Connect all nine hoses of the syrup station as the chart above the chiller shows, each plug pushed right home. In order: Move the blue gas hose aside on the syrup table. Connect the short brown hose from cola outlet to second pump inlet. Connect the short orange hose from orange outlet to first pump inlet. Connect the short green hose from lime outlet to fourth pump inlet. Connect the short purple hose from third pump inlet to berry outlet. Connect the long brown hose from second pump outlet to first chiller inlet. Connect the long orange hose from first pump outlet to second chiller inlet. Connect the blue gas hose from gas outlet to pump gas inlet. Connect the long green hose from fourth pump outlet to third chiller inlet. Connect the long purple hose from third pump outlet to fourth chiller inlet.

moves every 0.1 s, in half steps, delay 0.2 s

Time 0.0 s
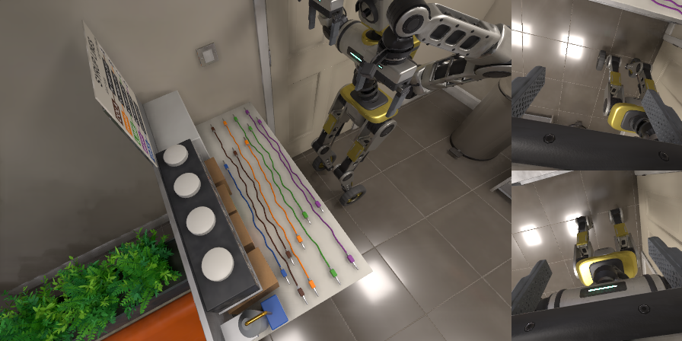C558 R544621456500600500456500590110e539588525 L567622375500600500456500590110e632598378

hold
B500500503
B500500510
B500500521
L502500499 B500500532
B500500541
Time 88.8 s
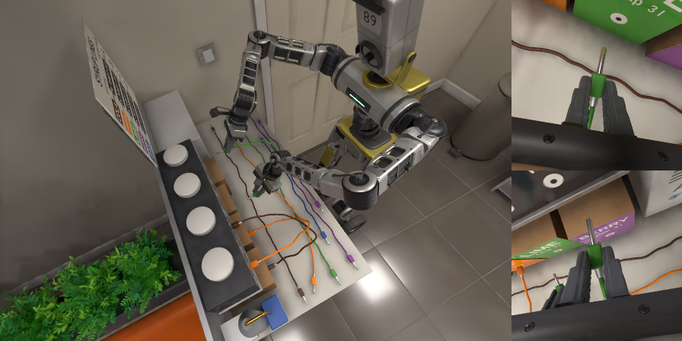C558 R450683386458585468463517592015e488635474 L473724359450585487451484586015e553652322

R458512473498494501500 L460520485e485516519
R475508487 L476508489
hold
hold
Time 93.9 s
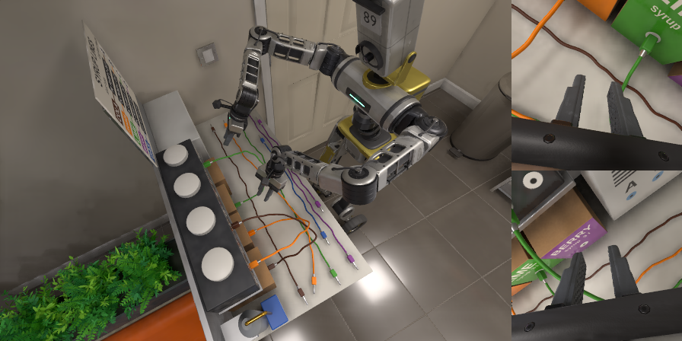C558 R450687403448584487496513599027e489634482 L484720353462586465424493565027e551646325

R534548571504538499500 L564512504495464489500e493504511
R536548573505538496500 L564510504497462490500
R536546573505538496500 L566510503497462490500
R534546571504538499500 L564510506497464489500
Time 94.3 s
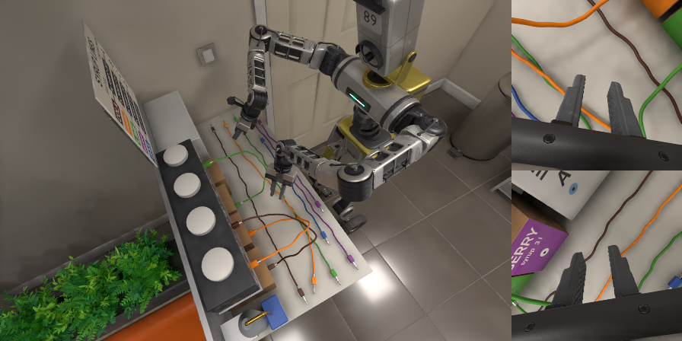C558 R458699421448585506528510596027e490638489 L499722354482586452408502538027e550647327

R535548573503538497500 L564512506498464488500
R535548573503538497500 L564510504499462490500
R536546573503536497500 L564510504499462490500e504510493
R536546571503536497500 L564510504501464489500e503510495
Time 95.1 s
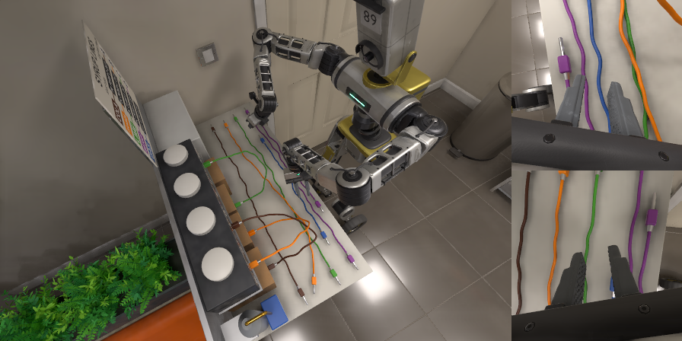C558 R474719453465586536575503566027e494647502 L527727356523585453403517485027e551653325

R529534554501528498500 L519504501501488496500
R520526540501520498500
R511514522501510498500
R502504506500504500500
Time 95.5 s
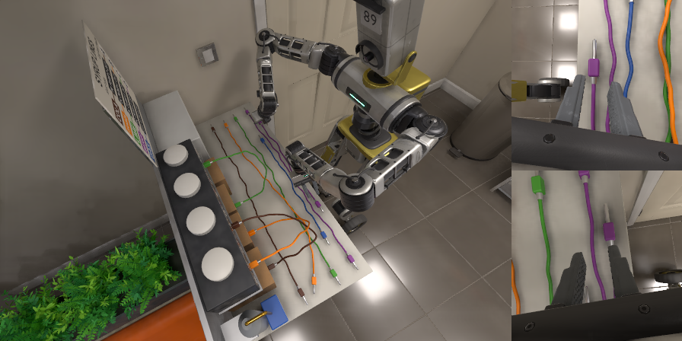C558 R480727465476586544588501547027e497652508 L534728356532585457406521472027e552655323

hold
hold
hold
hold
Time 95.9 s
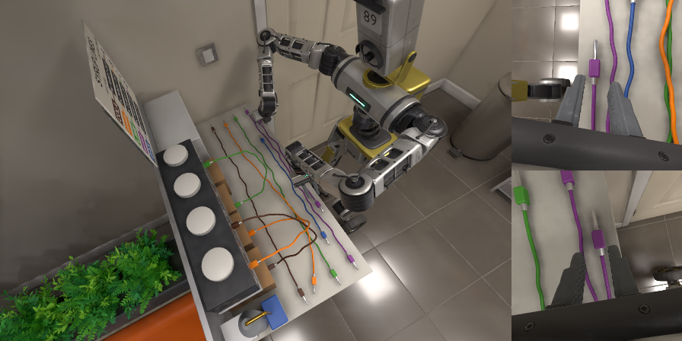C558 R481728467477586545590501544027e498652508 L534728356532584457406521472027e552655323

R497516511500502500497 L510516493
R494532523499502498496 L518532484501498502497
R493540525499502498500 L520538482
R493536519500502500500 L516534483
R494534514 L512532486
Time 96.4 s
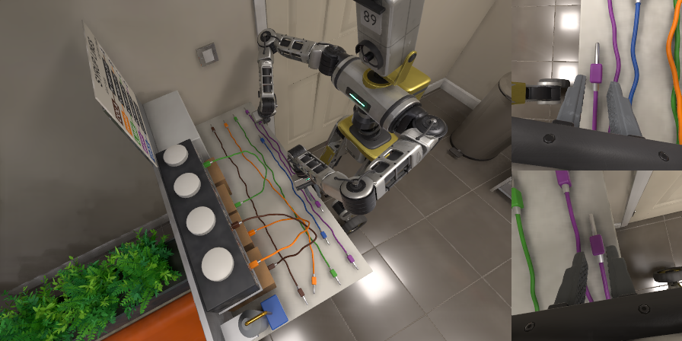C558 R480734471479587545590500543023e499654510 L537733354532585457406521472024e554658321

R495528510 L508528491
R498516507 L503518495
hold
hold
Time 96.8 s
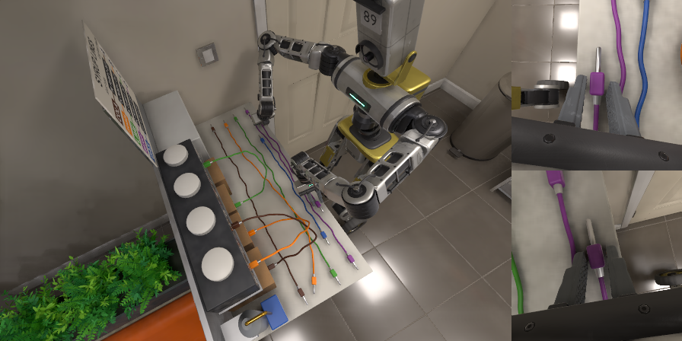C558 R479740473479587545591500542023e499656510 L538739352532585457406521472024e555661320

R502500499500500500477 L500498500500500500476
hold
hold
hold
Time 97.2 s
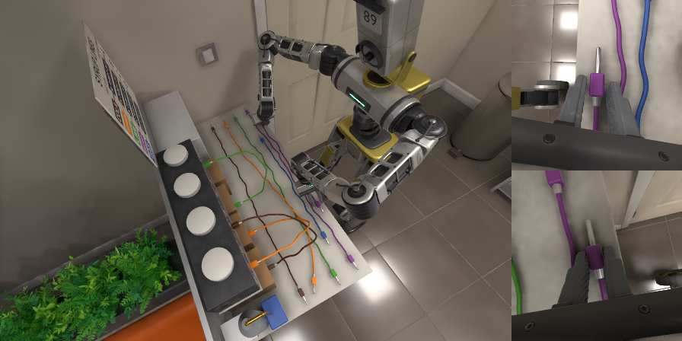C558 R479740473479587545591500542015e499656510 L538739352532585457406521472015e555661320

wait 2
R502470493 L493474504
R504438486 L486444508e493462504
R507416483e508492506 L481424512e492448507
R507408481e506476507 L477416513e491432513
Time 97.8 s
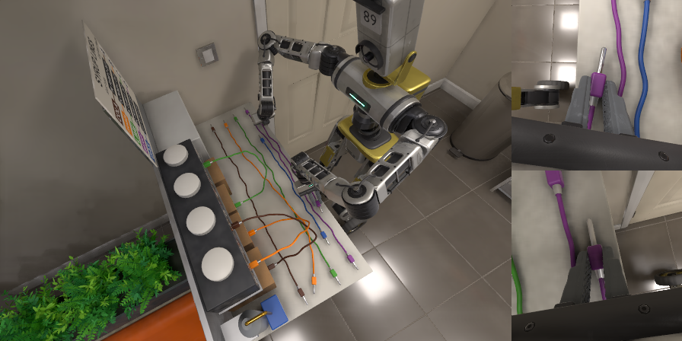C558 R479738473479587545591500542015e499655510 L538737352532585457406521472015e555660320

R503406470500492500500 L469412514501506502500e489416524
R497412457501482502500 L462416512499512502500e490418530
R490430445501474502500 L452430506498520507500e494438527
R483450436499468502500 L444448500497528509500
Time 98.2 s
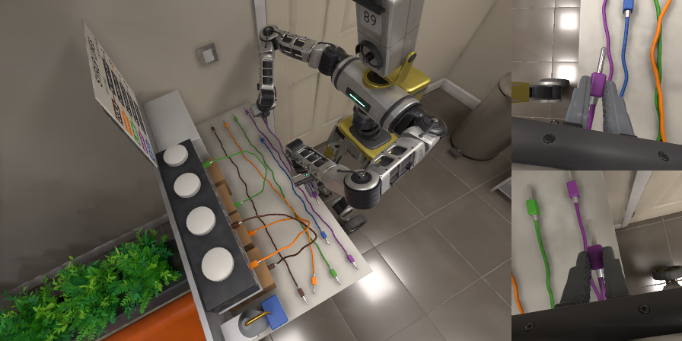C558 R481716466476587544589501546015e500648511 L532717355529585456405519475015e553641324

R479462431497464503500 L443462498497534511500
R479468431497462503500 L445468498499534511500
R478472434497462503500 L445472498500534513500
R478476435497462503500 L444472496500534513500
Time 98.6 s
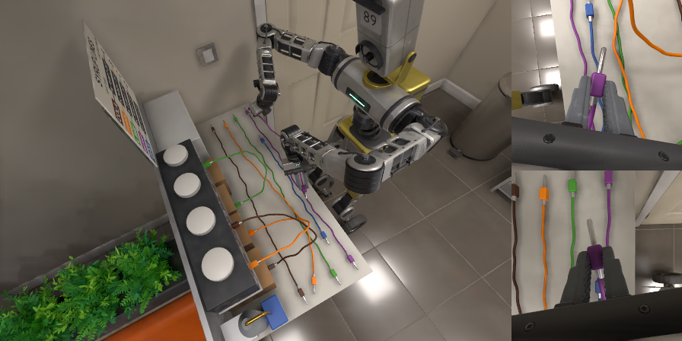C558 R477705453465586536574503567015e495643503 L520706355513586450401513495015e552634328

R478482435497462503500 L446472495502534512500
R481488437495464504500 L445472498503534511500
R481498437494464502500 L445474498502534512500
R482506439496462501500 L445474498502534512500
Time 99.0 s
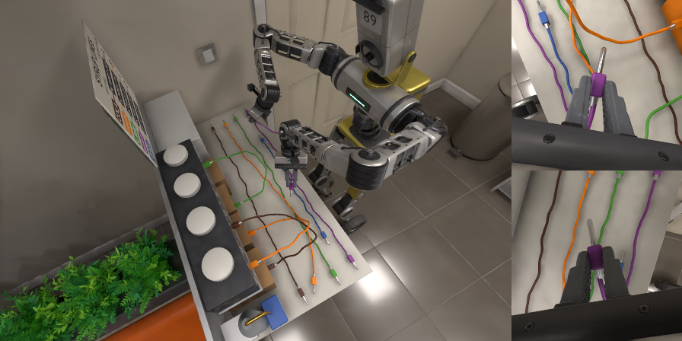C558 R472700438454586522552506585015e492641496 L508700354493586450402504521015e554631327

R480512439496462501500 L445474498503534510500
R482518439494462502500 L445474498505532509500
R482528441494462502500 L445476498505532511500
R483536443496462501500 L445476498507534510500
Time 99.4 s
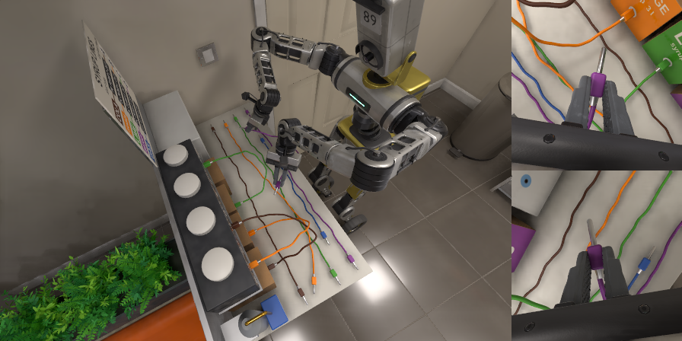C558 R469701427450586508530508595015e491641493 L497695354476586455409497542015e556630325

R483542443496462501500 L445476498507534510500
R483544444496464499500e492516481 L444476496507534510500
R483548444496464499500e492516481 L443478498507534508500
R483548444494462500500e493520483 L443478498509534508500
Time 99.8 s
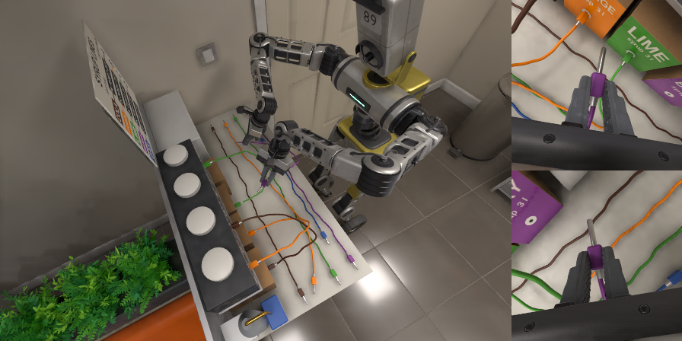C558 R464710412449586489499512599015e488646487 L484689354458585469425487565015e559631321

R483548444494462500500 L443476498509534508500
R481548445496464499500 L444478496509532508500
R473546445498468499500 L441486491508528506500
R464542450498474499500 L437494485506522505500
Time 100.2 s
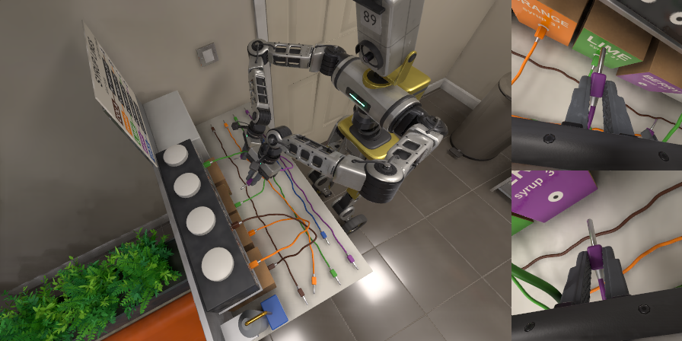C558 R461720400455585473471515595015e487651482 L471684353448584486445479581015e559634319

R459532460498484499500 L443504484503514503500
R461520474 L457510484
R475508487 L478508488
hold
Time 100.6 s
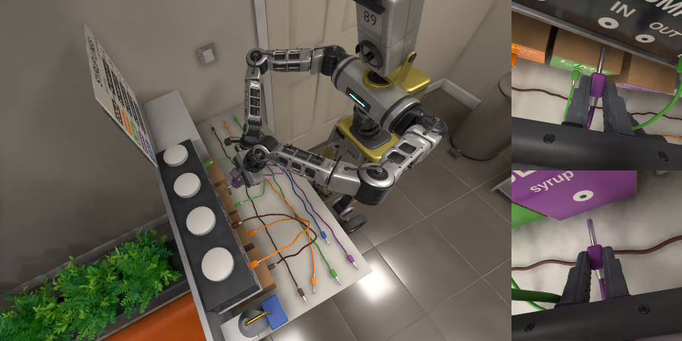C558 R454728391461585465457517589015e485654476 L460683350444583497457475587015e556638321

hold
hold
hold
hold
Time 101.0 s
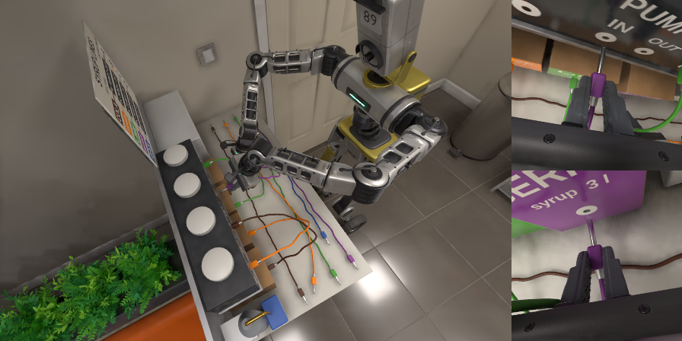C558 R451729389461585465457517588015e485655474 L457684349444583497457474587015e554640322

R495500497 L493500496502500499500
R490500495499500498500 L485500492
R485500492 L481502491
R483500491 L481500491
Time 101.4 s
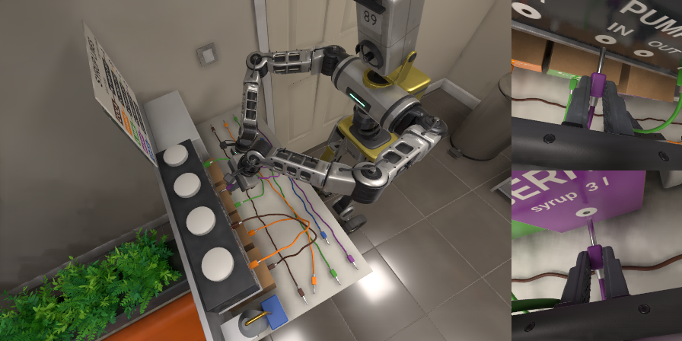C558 R450729389461585465457517588015e485655474 L456684348444583497457474587015e554640323

R480500489 L480500489
R478500490499500502500 L479502487
R481500491 L483502491499498502500
R481500493499502502500 L480502489
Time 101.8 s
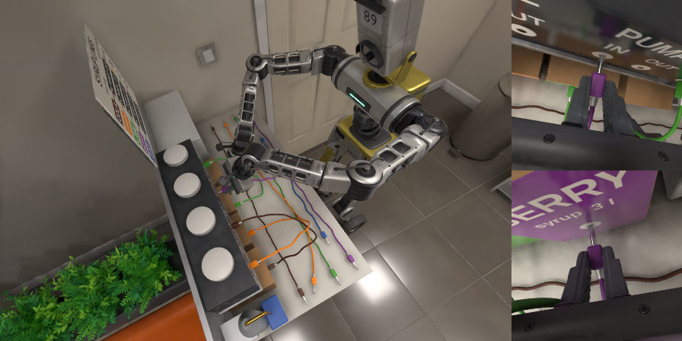C558 R446729387462585464456518588015e485656471 L452684346444583498457474587015e552642325

R479500492499502502500 L480502489
R481500493 L482502489499500502500
R477500492 L477502486
R474500489 L475502485
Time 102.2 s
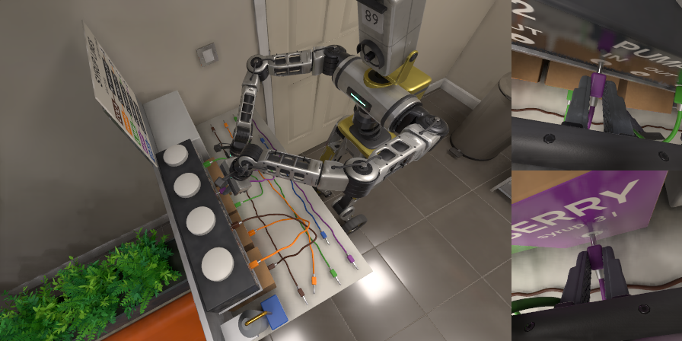C558 R445729386462585464456518588015e485656469 L451684346445583498457474587015e550643328

R472500490 L473502485
R471502488 L473502485
R474500491 L478502488
R479500492 L480502489
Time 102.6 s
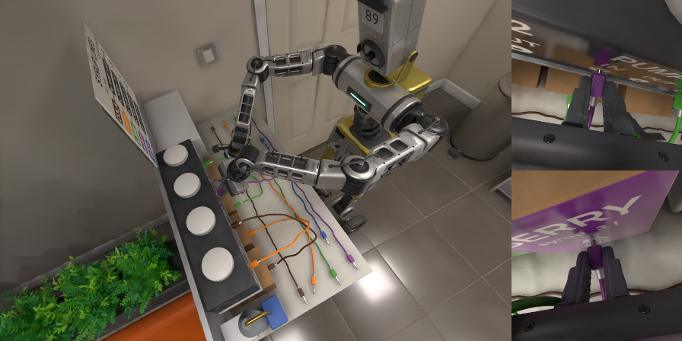C558 R442729385462585464456518588015e485657468 L448684344445583498457474587015e548643330

R479500492
hold
hold
hold
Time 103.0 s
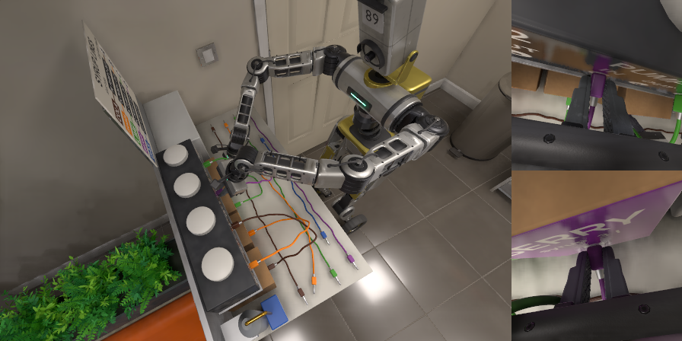C558 R442729384462585464456518588015e485657467 L448684344445583498457474587015e548644331

R491500497 L488502493
R496500499 L495500497e511492488
R498500499 L496500499e508488493
R498500499499502502512 L496500499499500504512e501494498
Le501500498
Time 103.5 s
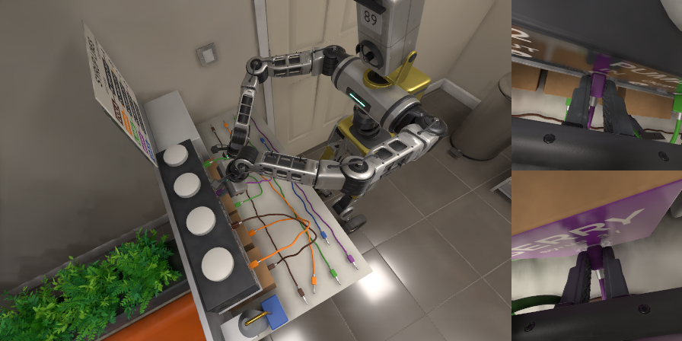C558 R442730384461585464456518588015e485657468 L448684344444583497457474587015e549642330

hold
R500500500
hold
hold
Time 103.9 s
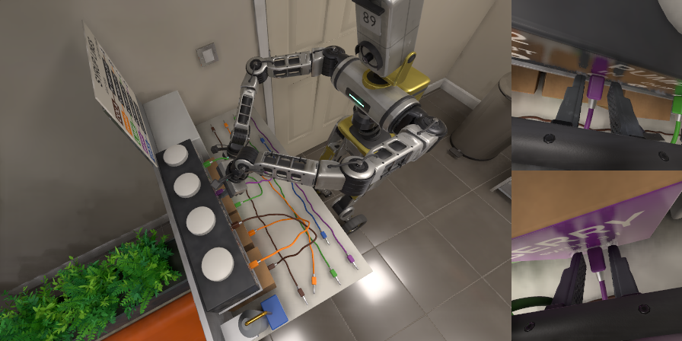C558 R441729384460584464457518588027e485657468 L447684344443582497458474587027e549642329

hold
R512474513e499478519 L516476499
R523450527500502500500e501464539 L537452499500498500500
R523440543500510500500e504462549 L560442492498492499500e540460461
R517452556502520499500 L574454482497484497500
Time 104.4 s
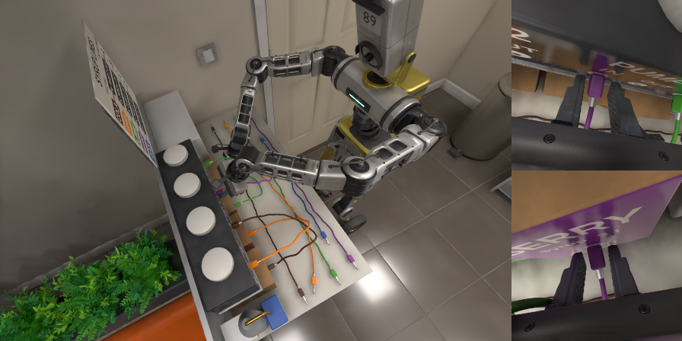C558 R442728385460584464457518588027e485655469 L448683344443582497458474587027e550641328

R500476563502530499500 L580478468494474495500
R487496562502536499500 L583494458494468493500
R484510563504538499500 L587508455494464493500
R484510563504538499500 L586510453494464493500e547478469
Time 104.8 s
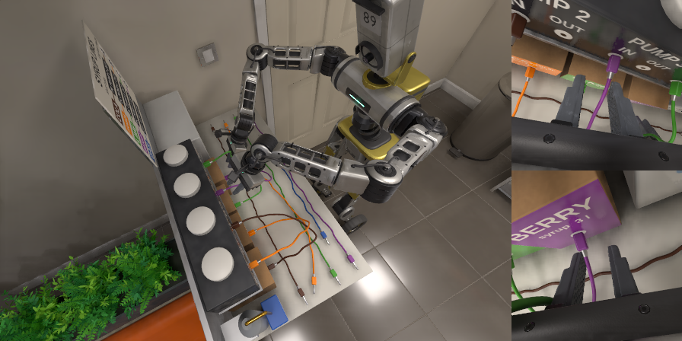C558 R445718398454584471472517595027e486649481 L466673339445583486445477580027e563632317

R484510563504538499500 L588512453495464491500e544480474
R481510562504538499500 L586510453495462491500e541484477
R481510562502538499500 L586512453495462491500e540490480
R481510562502538499500 L586512453497462490500e540492480
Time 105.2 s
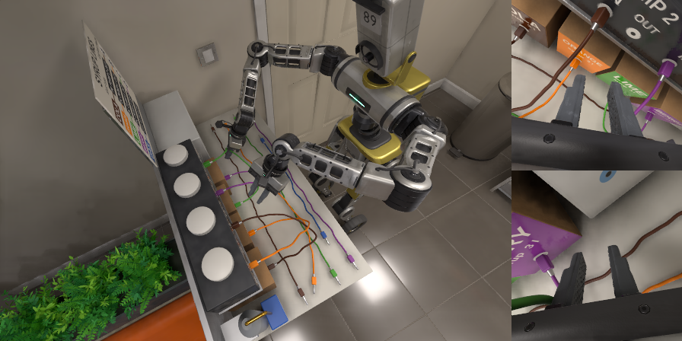C558 R441720412449585487500515599027e487650485 L484674329455584470425483564027e573628310

R479510563504538499500 L589510455497462490500
R476508559504538499500 L586510453497464489500
R476510559504536499500 L586512453498464488500
R476510557502536499500 L584512454499462490500
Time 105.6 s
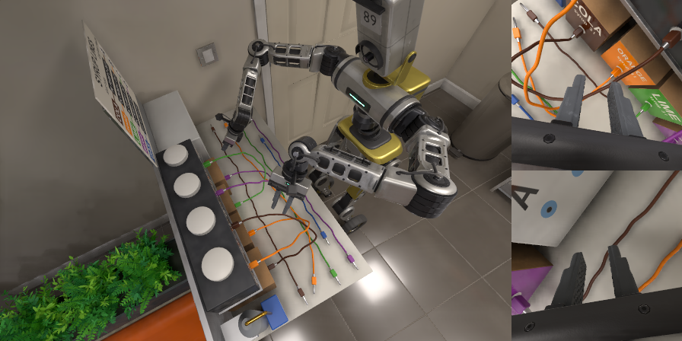C558 R437722425448585504528513595027e488651487 L503676320470585457410489541027e582627306

R476510557501538498500 L577514452498462492500e538502487
R474510558501538498500 L567518451500462492500
R471510557504536499500 L550526450500464494500
R471508557504536499500 L531534445501464496500
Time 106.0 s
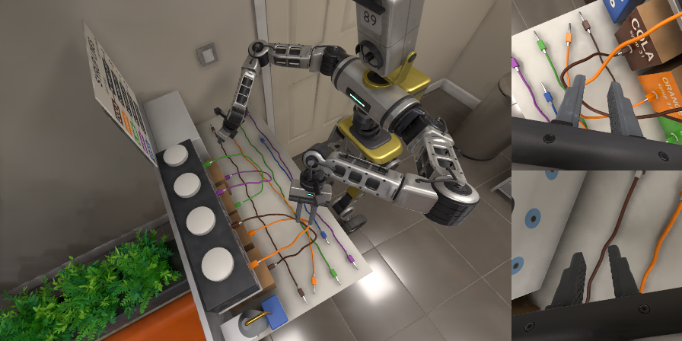C558 R432724436452586517551511586027e488652488 L518679311486586451402495519027e589628303

R471508557501538498500 L512544442499462498500
R471510555501538498500 L497550440500462500500
R470510553501536498500 L480556439499464504500
R473508550501532498500 L468564436499464504500e458528506
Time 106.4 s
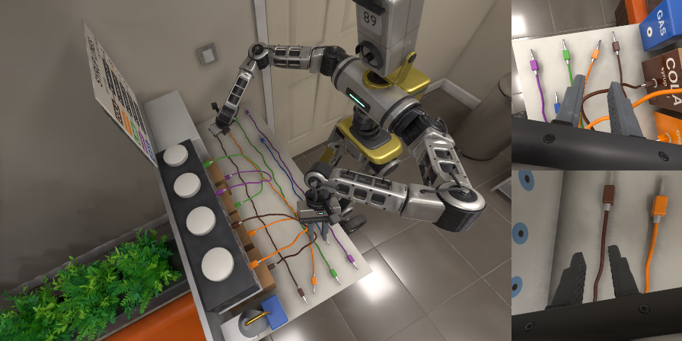C558 R425726450461586533575509565027e487655486 L526687297505586450401498487027e590633300

R479506542502526499500 L466570441499468504500e449530511
R484506530500520500500 L464574448497474505500e452536512
R491504517500512500500 L468578455497482503500e454540514
L469580466499490502500
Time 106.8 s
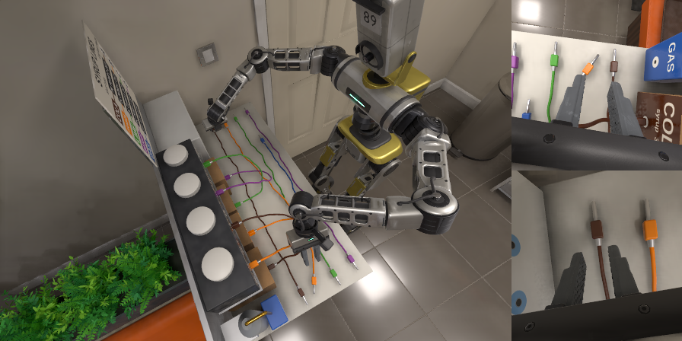C558 R420728459470586541587507549027e487656483 L520699285514587452407496464027e583638302

L472580475
L475578480
L479568485
L484554488
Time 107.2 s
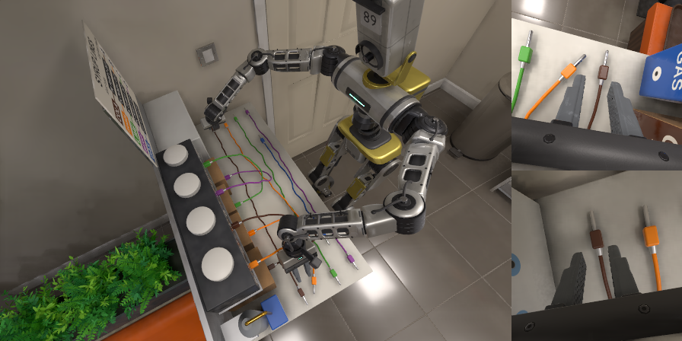C558 R419728462473586542590507544027e486657482 L514717277518586453411494455027e573648305

L490530495
hold
hold
hold
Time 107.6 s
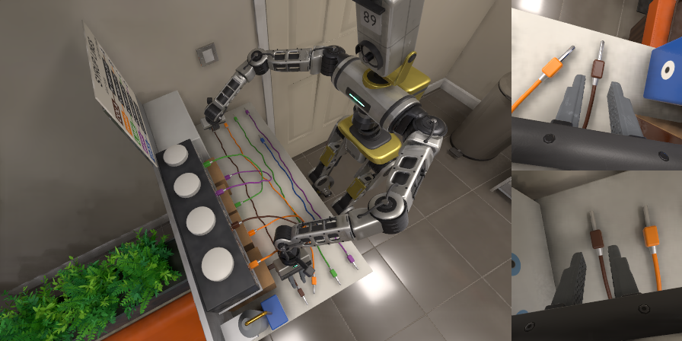C558 R419728462472586542590507544027e486657482 L511728275517586453411494456027e568655308

R500500500
R499502502 L501504498
R495516510500502500500 L505516488498498501500
R489532518 L506532479
R487538521500502500500 L506538479500498500500
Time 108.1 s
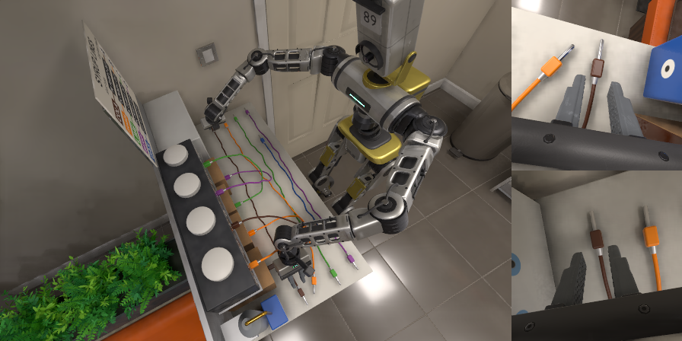C558 R419728462472586542590507544027e487657482 L511728275517586453410493456027e569655307

R489536518500502500500 L507536481
R491532513 L506534484
R494528508 L505530488e493512506
R497516505 L502518493
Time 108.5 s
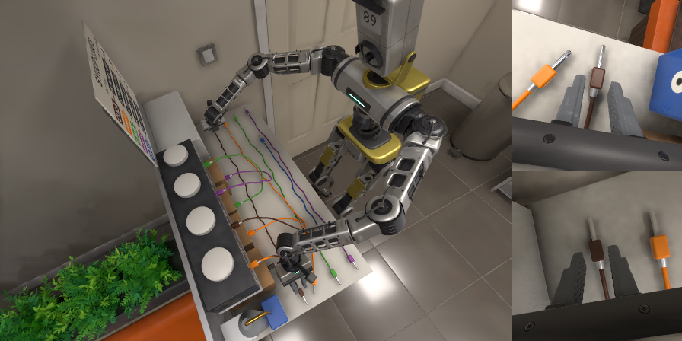C558 R417736466473586543590507542027e486661480 L512735271517587453411493455027e568660308

hold
hold
R500500500500500500473 L500500500498500501473
hold
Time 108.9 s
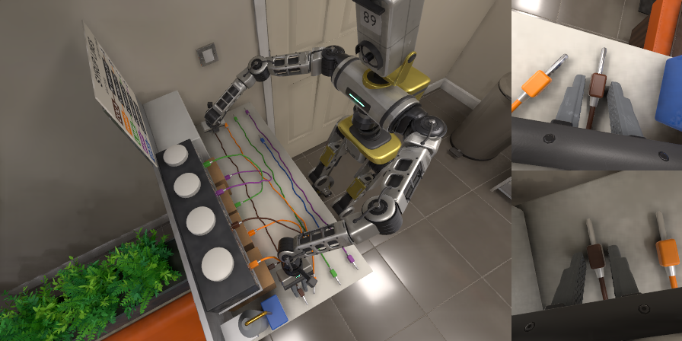C558 R416739467473586543590507542027e486664479 L513739269517586453411493455027e567662309

hold
hold
hold
hold
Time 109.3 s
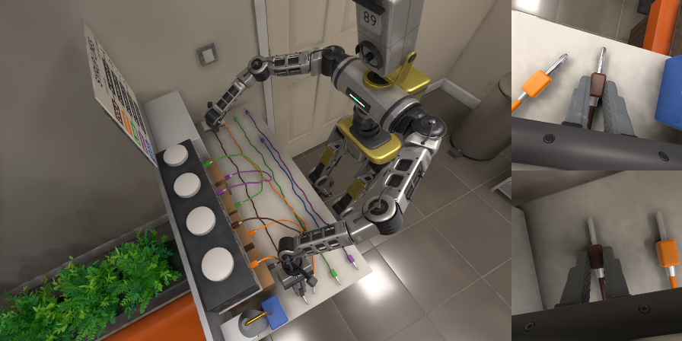C558 R416739467473586543590507542015e486664479 L513739269517586452411492455015e567662309

R508480498 L504476513501500498500
R519458494500498500500 L511452528
R533446492500492500500e507452544 L524438539503500495500
R545448491501484498500e512454553 L538438543503500491500
R547462488501476496500 L546440549503504491500
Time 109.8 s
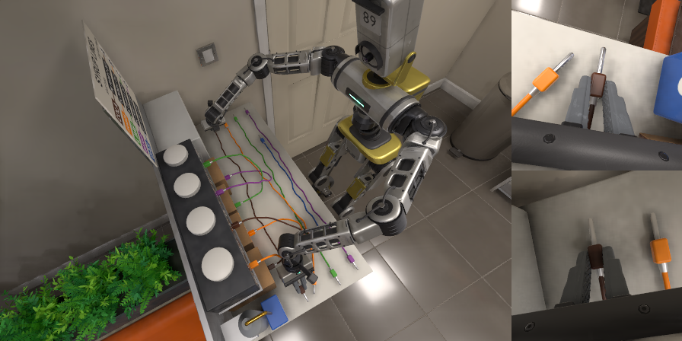C558 R419734466472586542590507544015e487658485 L514733273518586453411494455015e571655305

R547476490501472496500 L554446555504506493500
R548482492501470498500 L562452561503510495500e556462477
R548482492501470498500 L566458566501512498500e559464480
R547482490503470497500 L567462570501514498500e557472483
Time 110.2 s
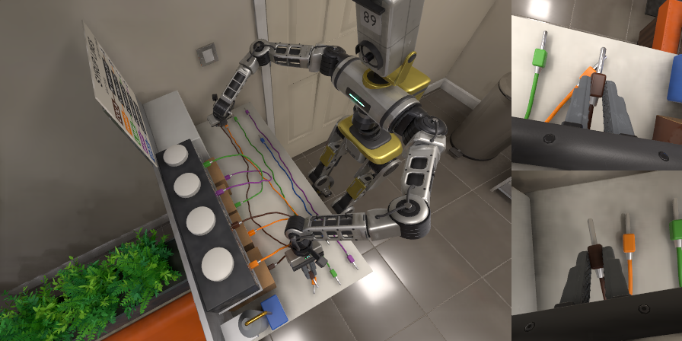C558 R428726464468587538582505557015e490653494 L523722282520586454409499458015e579649302

R547482490503470497500 L565462570501516498500e554478486
R545482491501470498500 L556456569501520498500e547480490
R543480491501470498500 L542452569501524498500e532478497
R540474488503470497500 L508452560500530500500e509476503
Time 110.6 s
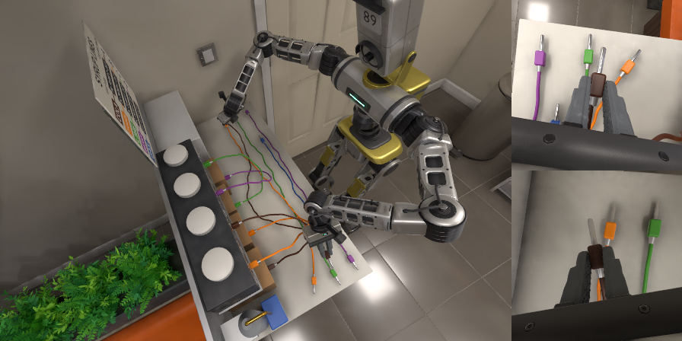C558 R439722462460586530564503577015e496650505 L539712299515586452405500470015e594641297

R533468484504470499500 L476454547500534500500e486474510
R525462478502470499500 L452458535499536498500
R518456476501470498500 L440460529500538500500
R510446472501470498500 L437462525500538500500
